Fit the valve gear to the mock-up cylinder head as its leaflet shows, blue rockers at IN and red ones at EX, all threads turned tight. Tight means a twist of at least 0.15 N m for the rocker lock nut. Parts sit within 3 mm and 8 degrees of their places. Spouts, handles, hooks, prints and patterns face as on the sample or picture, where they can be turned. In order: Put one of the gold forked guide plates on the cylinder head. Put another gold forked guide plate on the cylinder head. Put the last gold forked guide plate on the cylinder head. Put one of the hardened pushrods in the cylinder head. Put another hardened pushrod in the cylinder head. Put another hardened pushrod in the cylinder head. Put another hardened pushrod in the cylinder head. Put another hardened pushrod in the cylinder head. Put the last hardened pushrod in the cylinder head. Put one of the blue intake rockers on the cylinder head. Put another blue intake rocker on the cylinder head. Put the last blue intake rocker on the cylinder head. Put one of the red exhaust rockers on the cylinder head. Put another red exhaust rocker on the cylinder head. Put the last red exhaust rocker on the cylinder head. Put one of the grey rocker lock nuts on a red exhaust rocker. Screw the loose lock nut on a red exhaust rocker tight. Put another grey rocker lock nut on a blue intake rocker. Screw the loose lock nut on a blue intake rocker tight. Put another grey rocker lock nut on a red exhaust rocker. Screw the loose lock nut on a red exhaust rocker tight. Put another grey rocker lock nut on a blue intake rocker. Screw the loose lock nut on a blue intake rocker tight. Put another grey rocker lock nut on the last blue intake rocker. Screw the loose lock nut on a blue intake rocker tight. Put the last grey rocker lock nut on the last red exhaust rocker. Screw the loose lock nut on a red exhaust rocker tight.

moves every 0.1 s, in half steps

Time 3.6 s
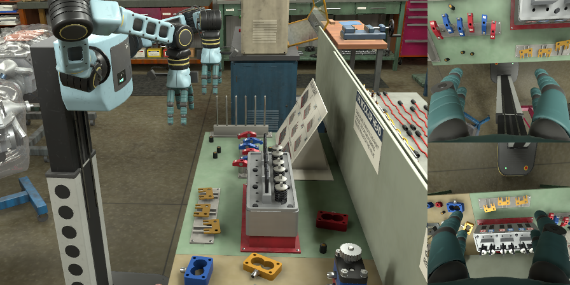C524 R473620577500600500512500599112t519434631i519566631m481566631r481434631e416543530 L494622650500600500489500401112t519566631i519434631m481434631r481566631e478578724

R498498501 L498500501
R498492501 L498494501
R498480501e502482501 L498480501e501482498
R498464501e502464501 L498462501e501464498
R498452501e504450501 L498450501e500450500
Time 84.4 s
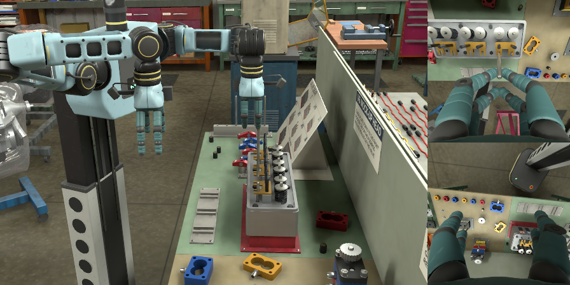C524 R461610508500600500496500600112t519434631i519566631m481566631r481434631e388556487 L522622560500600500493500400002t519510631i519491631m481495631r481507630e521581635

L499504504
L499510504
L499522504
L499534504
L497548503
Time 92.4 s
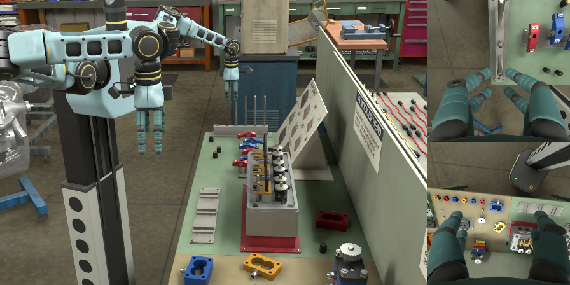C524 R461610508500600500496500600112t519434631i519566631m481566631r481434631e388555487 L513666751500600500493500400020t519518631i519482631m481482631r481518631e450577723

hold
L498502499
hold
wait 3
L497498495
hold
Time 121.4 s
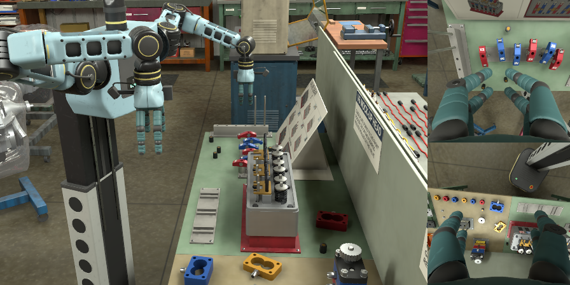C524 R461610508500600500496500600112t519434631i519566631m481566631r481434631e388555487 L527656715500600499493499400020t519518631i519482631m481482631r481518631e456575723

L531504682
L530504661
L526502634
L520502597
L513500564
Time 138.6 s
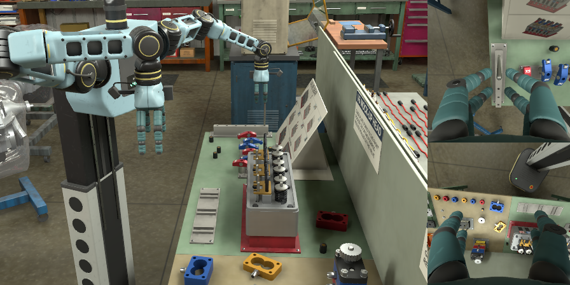C524 R461610508500600500496500600112t519434631i519566631m481566631r481434631e388555486 L545667748500600500493500400020t519518631i519482631m481482631r481518631e481581718

hold
Lt500495500i500506500m500505500r500495500
Lt500495500i500506500m500505500r500495500
Lt500495500i500506500m500505500r500495500
Lt500495500i500506500m500505500r500495500
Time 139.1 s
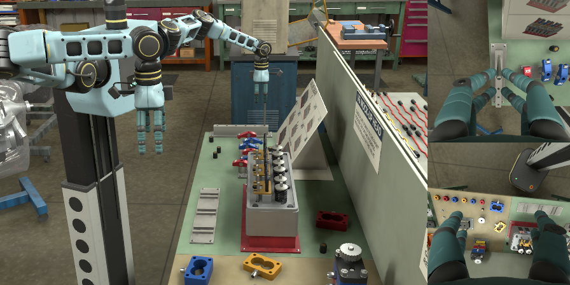C524 R461610508500600500496500600112t519434631i519566631m481566631r481434631e388555486 L545667748500600500493500400005t519511631i519489632m481489631r481511631e481581718

Lt500500499i500501499m500505500r500495500
Lm500505500r500495500
Lt500495498i500508497m500504498r500496498
Lt500491497i500513495m500508495r500492495
Lt500489496i500516493m500511493r500489493
hold
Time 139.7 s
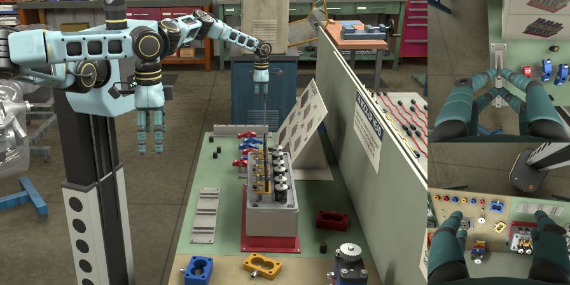C524 R461610508500600500496500600112t519434631i519566631m481566631r481434631e388555486 L545667748500600500493500400002t519509631i519491632m481494630r481506630e481581718

Lm500510495r500490495
Li500516493
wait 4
L497496497
hold
hold
L497498497
hold
hold
hold
L496482499
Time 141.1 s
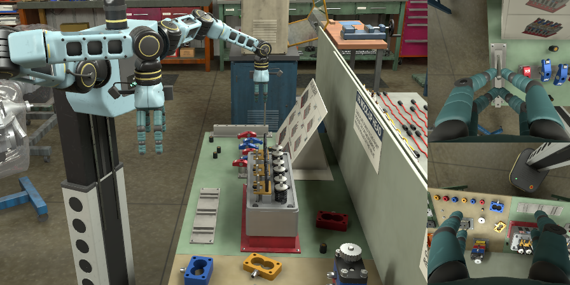C524 R461610508500600500496500600112t519434631i519566631m481566631r481434631e388555486 L545667748500600500493500400002t519510631i519491632m481494630r481506630e481581718

L496464499
L496438499
L496422499
L496422499e472494511
L498434499e480494505
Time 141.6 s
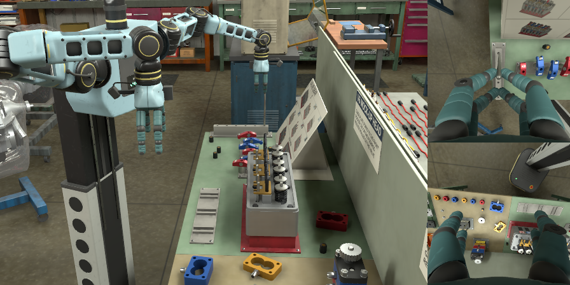C524 R461610508500600500496500600112t519434631i519566631m481566631r481434631e388555486 L544655748500600500493500400002t519510631i519491632m481494630r481506630e477579720

L498458499e489498503
L498478499
hold
hold
hold
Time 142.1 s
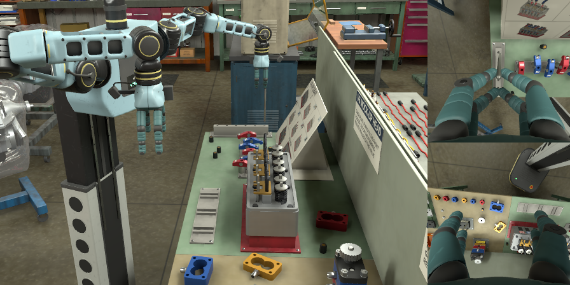C524 R461610508500600500496500600112t519434631i519566631m481566631r481434631e388555486 L545651748500600500493500400002t519510631i519491632m481494630r481506630e475578720

L493492479
L490486455
L486476413
L480468374
L475462341e452484509
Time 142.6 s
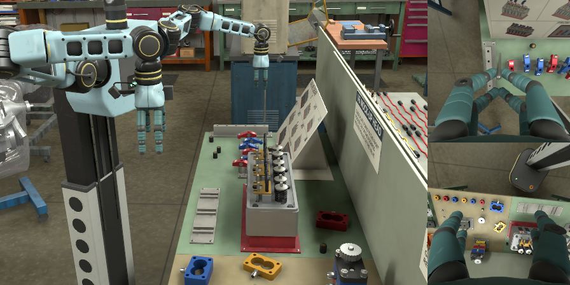C524 R461610508500600500496500600112t519434631i519566631m481566631r481434631e388555486 L543648734500600501493501400002t519510631i519491632m481494630r481506630e470576721

L472458323
L472456315
L471456313
L472456311
L469456312
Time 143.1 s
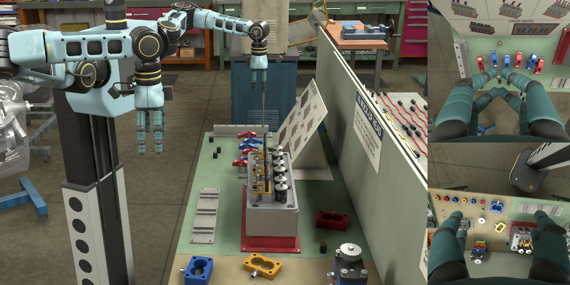C524 R461610508500600500496500600112t519434631i519566631m481566631r481434631e388555486 L538640698500600501493501400002t519510631i519491632m481494630r481506630e466574722

L469456312e548518493
L471456313
L471456313
L471456313
L471456313
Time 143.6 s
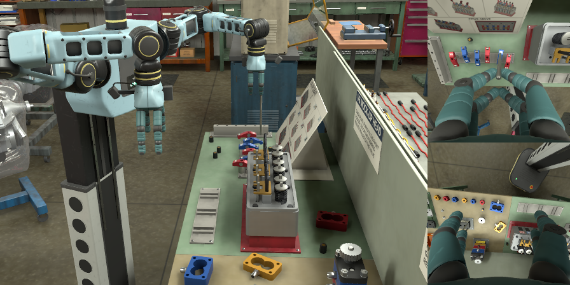C524 R461610508500600500496500600112t519434631i519566631m481566631r481434631e388555486 L533631661500600501494501400002t519510631i519491632m481494630r481506630e480578719

L471456313
L472458315498500499500
L473460321e638526384
L474466338
L477472364
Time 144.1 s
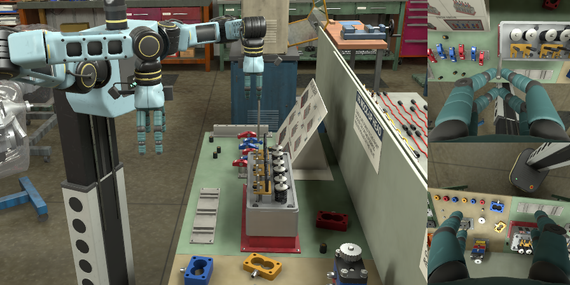C524 R461610508500600500496500600112t519434631i519566631m481566631r481434631e388555486 L528624626500600501494501400002t519510631i519491632m481494630r481506630e506584700

L483482401
L487490438
L492494469
hold
hold
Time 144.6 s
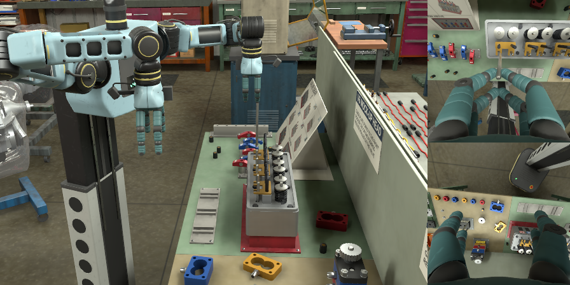C524 R461610508500600500496500600112t519434631i519566631m481566631r481434631e388555486 L526622615500600501494501400002t519510631i519491632m481494630r481506630e515585689

hold
hold
hold
hold
hold
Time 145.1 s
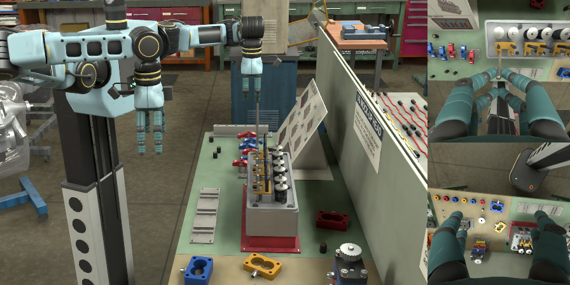C524 R461610508500600500496500600112t519434631i519566631m481566631r481434631e388555486 L526622615500600500494500400002t519510631i519491632m481494630r481506630e515585689

L499500504
hold
hold
hold
hold
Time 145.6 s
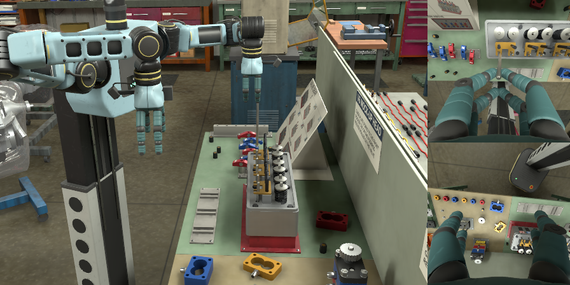C524 R461610508500600500496500600112t519434631i519566631m481566631r481434631e388555486 L526622615500600500494500400002t519510631i519491632m481494630r481506630e515585689

L499504504
L498510506
L497522510
L497534510
L495548509
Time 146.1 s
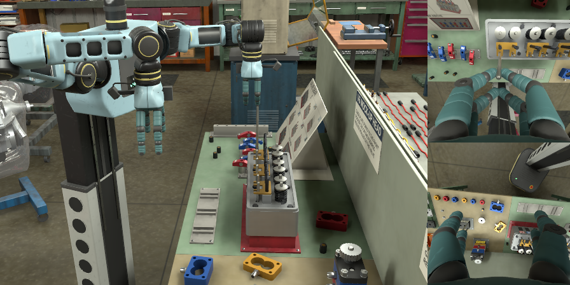C524 R461610508500600500496500600112t519434631i519566631m481566631r481434631e388555486 L526626616500600500493500400002t519510631i519491632m481494630r481506630e514586690

L496558505
L497568503
L498576499
L499588498
L500602494
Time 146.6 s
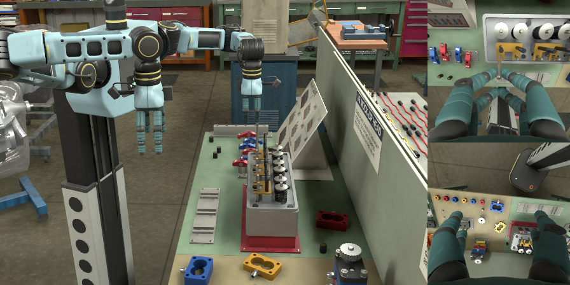C524 R461610508500600500496500600112t519434631i519566631m481566631r481434631e388555486 L526641616500600500494500400002t519510631i519491632m481494630r481506630e512591691

L499610496
L499614496
L498604499
L498590501
L498562501
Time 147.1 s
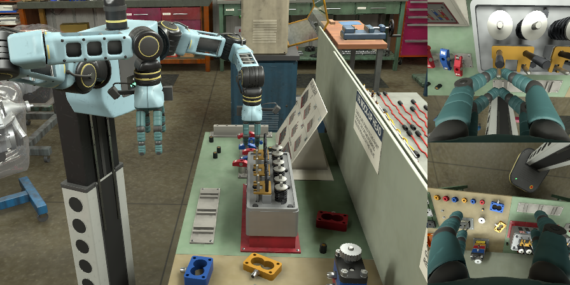C524 R461610508500600500496500600112t519434631i519566631m481566631r481434631e388555486 L526662616500600501493501400002t519509631i519491632m481494630r481506630e512598690

L498538501t500492497i500516492
L498518501
hold
hold
hold
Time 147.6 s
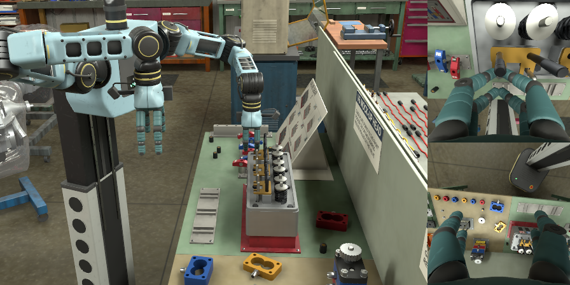C524 R461610508500600500496500600112t519434631i519566631m481566631r481434631e388555486 L526665616500600500493500400002t519510631i519491631m481494630r481506630e511600690

Lt500493498i500512495m500508497r500492497
Lt500498499i500504498m500503499r500497499
Lt500501500i500499500m500499500r500501500
Lt500503500i500497500m500497500r500503500
Lt500505500i500495500m500495500r500505500
Lt500508499i500490499m500491500r500509500
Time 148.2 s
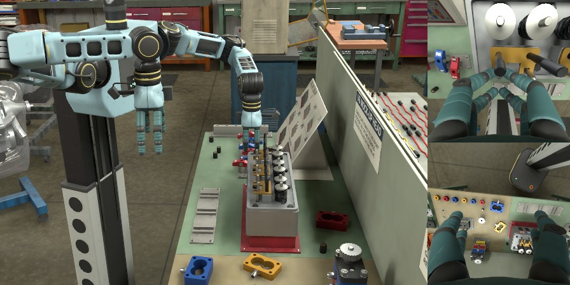C524 R461610508500600500496500600112t519434631i519566631m481566631r481434631e388555486 L526665616500600500493500400009t519513631i519488632m481491630r481509630e511599690

Lt500505500m500492501
Li500496500m500494501r500506501
Lm500496501
Li500501500r500502501
hold
Lm500499500r500501500
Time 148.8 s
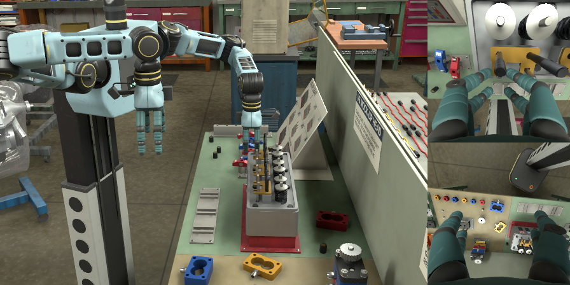C524 R461610508500600500496500600112t519434631i519566631m481566631r481434631e388555486 L526665616500600500494500400020t519518631i519482631m481482631r481517631e511599690

hold
hold
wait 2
L498486501
L498470501
L499444502
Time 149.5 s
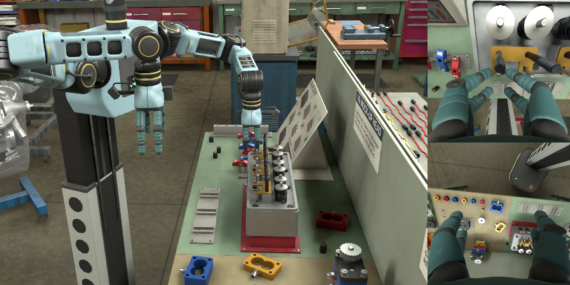C524 R461610508500600500496500600112t519434631i519566631m481566631r481434631e388555486 L526663616500600500493500400020t519518631i519482631m481482631r481518631e511599690

L499424502
L500424500
L498438499
L498462501
hold
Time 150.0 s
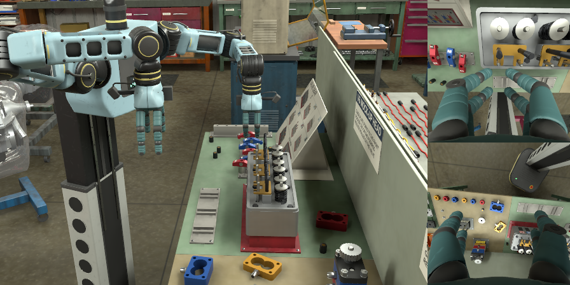C524 R461610508500600500496500600112t519434631i519566631m481566631r481434631e388555486 L526651616500600500494500400020t519518631i519482631m481482631r481518631e512595691

hold
hold
hold
L493496517500490500500t500505500i500495500m500494500r500506500
L489494538500478500500t500517500i500483500m500483500r500518500
L480500577500458500500t500528500i500471500m500472500r500529500
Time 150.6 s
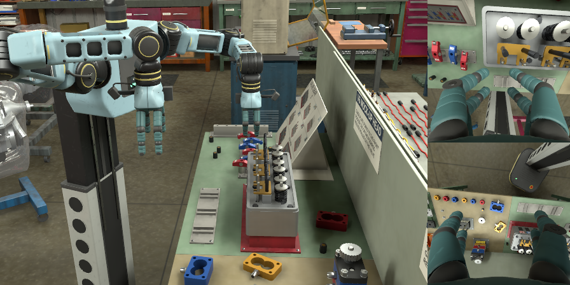C524 R461610508500600500496500600112t519434631i519566631m481566631r481434631e388555486 L526650619500600500500500400040t519529632i519473631m481472632r481528632e511594693

L472510611500442500500t500529500i500470500m500471500r500530500
L469532637500428500500t500519499m500479499
L472552648500422500500r500511499
L479572652502418501500
L485582652502418501500
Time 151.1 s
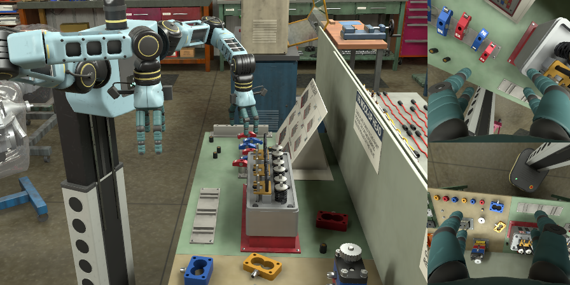C524 R461610508500600500496500600112t519434631i519566631m481566631r481434631e388555486 L521659645500600500548500412089t519553631i519447631m481448631r481553631e493586712

L493586652502416501500
L501588654502416501500
L509588655502416499500e446468522
L518588653502418499500e463484514
L524586648501420498500
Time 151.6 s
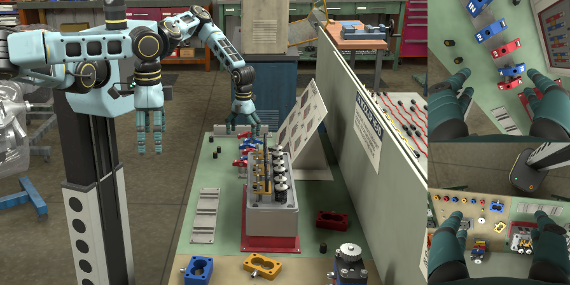C524 R461610508500600500496500600112t519434631i519566631m481566631r481434631e388555486 L523677676500600500588500453090t519553631i519447631m481447631r481553631e479578719

L528582639501424498500
L528570620502434499500
L526558597502448499500
L520540568502464499500
L512526543502478499500
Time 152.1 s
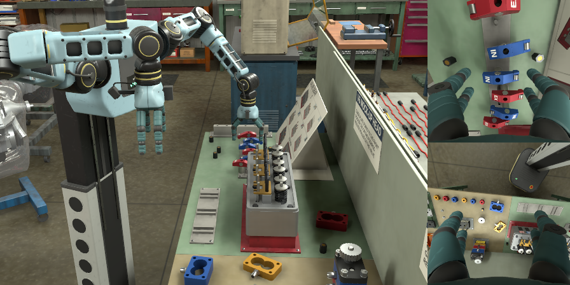C524 R461610508500600500496500600112t519434631i519566631m481566631r481434631e388555486 L528689697500600500600500491090t519553631i519447631m481447631r481553631e479579719

L506512523
hold
hold
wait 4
L499498498
hold
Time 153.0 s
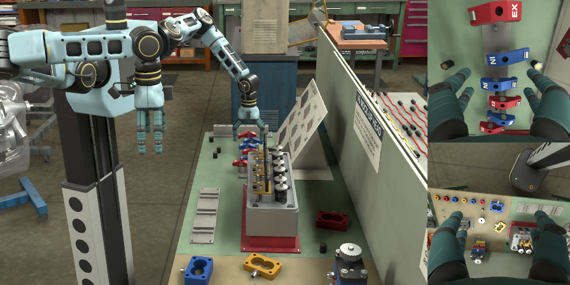C524 R461610508500600500496500600112t519434631i519566631m481566631r481434631e388555486 L529691699500600501600500493090t519553631i519447631m481447631r481553631e480580719

hold
L499498498
hold
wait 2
L498508499498500499500
L498518499
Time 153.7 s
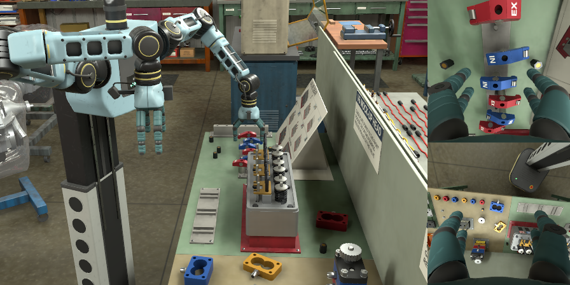C524 R461610508500600500496500600112t519434631i519566631m481566631r481434631e388555486 L529691698500600501600500493090t519553631i519447631m481447631r481553631e480580719

L499536498
L499548498498500499500
L498548499
L498538499
hold
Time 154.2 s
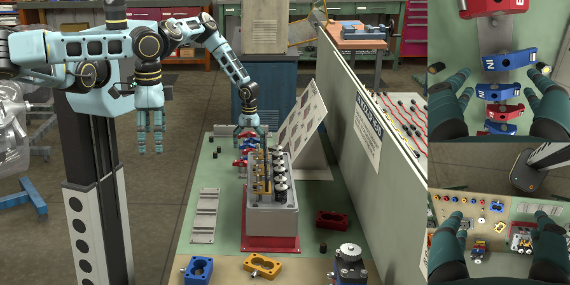C524 R461610508500600500496500600112t519434631i519566631m481566631r481434631e388555486 L529699698500600500600500494090t519553631i519447631m481447631r481553631e484584717

hold
L498502501
hold
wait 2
Lm500510500r500490500
hold
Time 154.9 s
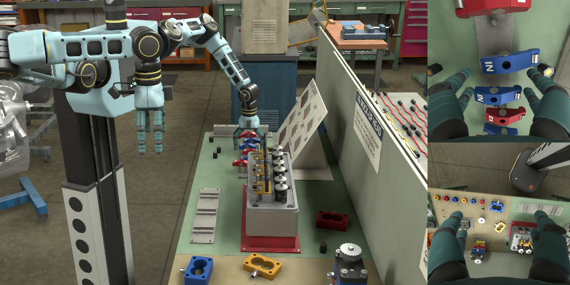C524 R461610508500600500496500600112t519434631i519566631m481566631r481434631e388555486 L529700698500600500600500493090t519553631i519447631m481449631r481552631e485585716

hold
Lm500506500r500496500
Lm500509500r500494500
Lm500511500r500491500
Lm500514500r500488500
Lm500516500r500486499
Lm500517500r500485499
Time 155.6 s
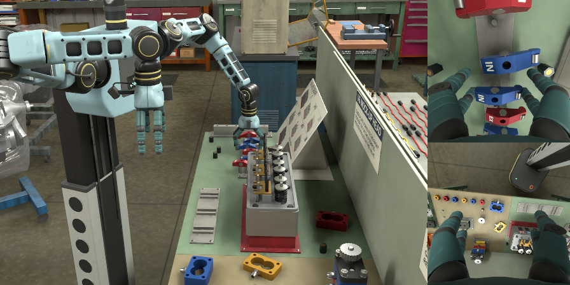C524 R461610508500600500496500600112t519434631i519566631m481566631r481434631e388555486 L529700698500600500600500493090t519553631i519447631m481455631r481545631e485585716

Lm500519499r500483499
L498498499
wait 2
L498486499
L498472499
L497446495
L496422486
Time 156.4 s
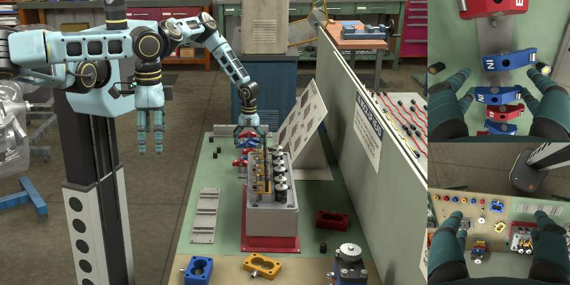C524 R461610508500600500496500600112t519434631i519566631m481566631r481434631e388555486 L529697698500600500600500493090t519553631i519447631m481455631r481544631e483583717

L493406460
L488400432
L484402397
L482404370
L483406351
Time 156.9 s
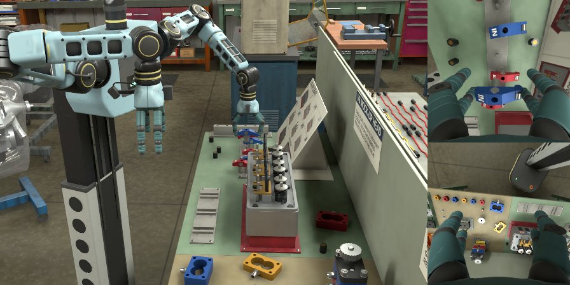C524 R461610508500600500496500600112t519434631i519566631m481566631r481434631e388555486 L527678684501600500600499494090t519553631i519447631m481455631r481544631e478577719

L486406346
L491406343
L495408344
L499408344
L506408343e601550438
